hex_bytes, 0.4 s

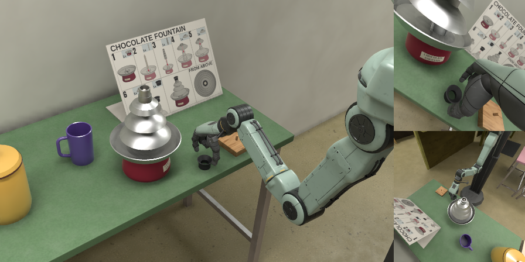R 82 1071 1287, 0 100 0, -66 0 76, 52, tips 19 7 149, 20 104 150, 8 53 89, -14 48 80. Camera 1128, 3 60 80, 100 -5 0

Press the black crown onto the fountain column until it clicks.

8047FD943800800800C338018A7801800743800800800800800800800
